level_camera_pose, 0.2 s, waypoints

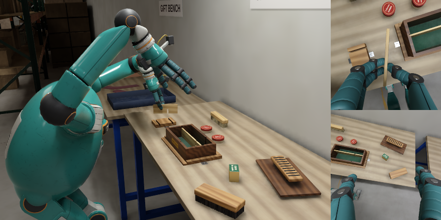R 24 233 962, 55 82 18, 49 -14 -86, 126, tips 0 -75 146, 12 74 147, -12 74 147. L -38 458 1484, 28 96 4, -3 5 -100, 0, tips 0 9 144, 12 -8 146, -12 -7 146. Base. Camera 594, -1 31 95, 100 4 0
R506558490555582518549486414126t500500500i500500500m500500500 L490614621528596504497505400000t500500500i500500500m500500500 B500500500

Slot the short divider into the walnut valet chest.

R506558491 L491614617527596509514505401000t500475485i500521489m500521489
